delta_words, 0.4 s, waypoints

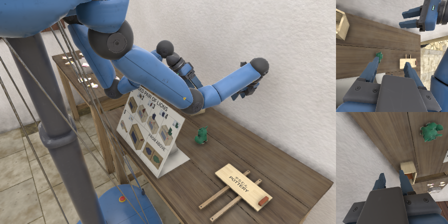R 331 558 926, -10 87 47, -95 6 -32, 40. L 119 491 893, 61 79 -9, 40 -41 -82, 72. Base. Camera 803, -1 57 82, 100 2 0

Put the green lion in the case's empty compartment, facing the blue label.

R left 2 down 25 near 108 tipaway 1 ccw 12 tipright 22 L right 43 down 51 near 24 tipaway 4 cw 5 tipleft 23 B500500500
